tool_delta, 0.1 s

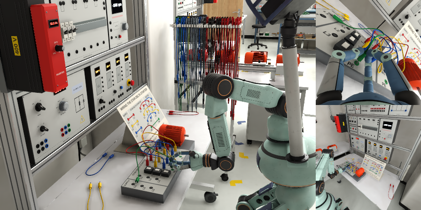R 45 790 1316, -95 14 28, 25 -17 95, 5, tips 0 -21 145, 4 0 146, -5 3 147. Base. Camera 881, -1 36 93, 100 3 0

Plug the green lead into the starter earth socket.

R500500498500500500519t500522488i470485473m531483472 B500500500
